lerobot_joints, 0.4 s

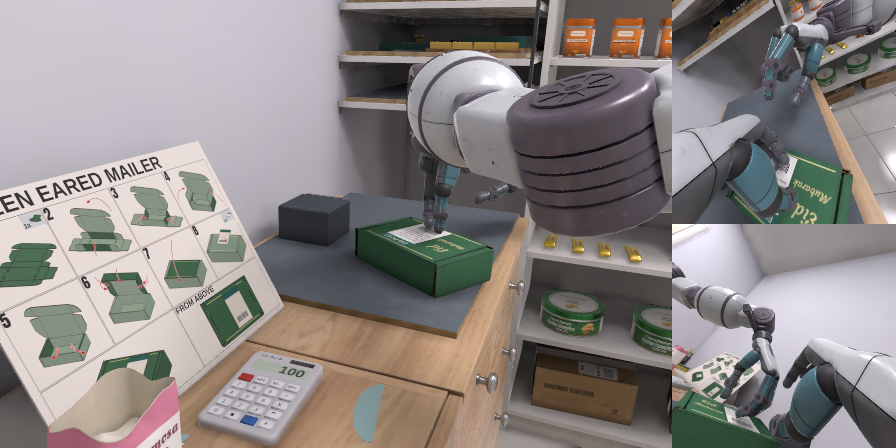R joints 18 43 -9 106 139 -26 -91, 673 -236 157, 61 62 -48, 39 30 87, 31, tips 21 23 154, 22 93 155, 9 55 93. L joints 86 20 -76 86 73 -68 -10, 711 -106 108, -6 19 -98, -31 93 20, 38, tips 21 -29 153, 30 -87 155, 6 -87 154. Torso joints 513. Base. Camera 466 859 422, 40 -86 -31, -90 -43 1
{"right_j1.pos": 18.0, "right_j2.pos": 42.8, "right_j3.pos": -9.0, "right_j4.pos": 106.0, "right_j5.pos": 139.3, "right_j6.pos": -25.8, "right_j7.pos": -90.6, "right_grip.pos": 26, "right_thumb_x.pos": 21.0, "right_thumb_y.pos": 22.7, "right_thumb_z.pos": 153.7, "right_index_x.pos": 21.8, "right_index_y.pos": 92.7, "right_index_z.pos": 155.0, "right_middle_x.pos": 8.9, "right_middle_y.pos": 54.5, "right_middle_z.pos": 92.8, "left_j1.pos": 85.6, "left_j2.pos": 20.0, "left_j3.pos": -76.1, "left_j4.pos": 85.6, "left_j5.pos": 72.6, "left_j6.pos": -68.3, "left_j7.pos": -10.1, "left_grip.pos": 32, "left_thumb_x.pos": 21.1, "left_thumb_y.pos": -28.6, "left_thumb_z.pos": 153.2, "left_index_x.pos": 30.1, "left_index_y.pos": -86.9, "left_index_z.pos": 154.6, "left_middle_x.pos": 5.7, "left_middle_y.pos": -86.9, "left_middle_z.pos": 154.0, "t1.pos": 512.7, "forward.pos": 0.0, "left.pos": 0.0, "turn_left.pos": 0.0}

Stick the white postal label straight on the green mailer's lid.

{"right_j1.pos": 18.1, "right_j2.pos": 42.9, "right_j3.pos": -9.0, "right_j4.pos": 106.0, "right_j5.pos": 139.3, "right_j6.pos": -25.8, "right_j7.pos": -90.5, "right_grip.pos": 26, "right_thumb_x.pos": 21.1, "right_thumb_y.pos": 22.4, "right_thumb_z.pos": 153.8, "right_index_x.pos": 21.8, "right_index_y.pos": 92.8, "right_index_z.pos": 155.0, "right_middle_x.pos": 8.9, "right_middle_y.pos": 54.5, "right_middle_z.pos": 92.9, "left_j1.pos": 85.7, "left_j2.pos": 19.8, "left_j3.pos": -77.5, "left_j4.pos": 84.9, "left_j5.pos": 72.8, "left_j6.pos": -67.5, "left_j7.pos": -10.3, "left_grip.pos": 32, "left_thumb_x.pos": 21.4, "left_thumb_y.pos": -28.4, "left_thumb_z.pos": 153.2, "left_index_x.pos": 30.1, "left_index_y.pos": -86.9, "left_index_z.pos": 154.5, "left_middle_x.pos": 6.5, "left_middle_y.pos": -87.0, "left_middle_z.pos": 154.6, "t1.pos": 511.9, "forward.pos": 0.0, "left.pos": 0.0, "turn_left.pos": 0.0}
